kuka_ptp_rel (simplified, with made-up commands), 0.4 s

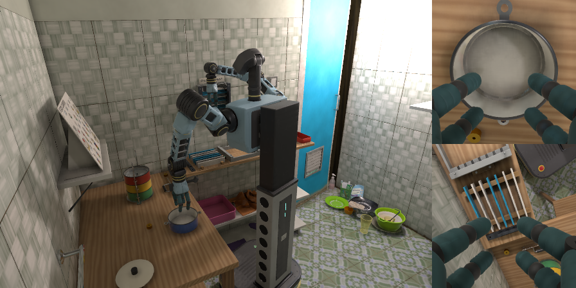R joints 118 19 -85 90 -63 103 112, 404 -20 450, 0 0 -100, -80 60 1, 22, tips 19 -19 131, 19 19 131, -19 19 131, -19 -19 131. L joints 36 137 -103 140 74 -27 -7, 97 453 112, 0 0 -100, -96 26 0, 41, tips 19 29 131, 19 -28 131, -19 -28 131, -19 28 131. Torso joints 753. Base. Camera -806 987 817, 71 -60 -37, -66 -75 -5

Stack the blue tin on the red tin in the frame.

R: PTP_REL {A1 -0.01, A2 0.14, A3 0.02, A4 0.14, A5 0.01, A6 -0.02, A7 0.01}
L: PTP_REL {A1 4.55, A2 -9.05, A3 -7.05, A4 -5.36, A5 -12.08, A6 0.42, A7 10.57}
L: GRIP(71.4)
L: SET_thumb({thumb_x 0.0, thumb_y 3.1, thumb_z 0.0})
L: SET_index({index_x 0.0, index_y -2.9, index_z 0.0})
L: SET_middle({middle_x 0.0, middle_y -3.0, middle_z 0.1})
L: SET_ring({ring_x 0.0, ring_y 3.0, ring_z 0.0})
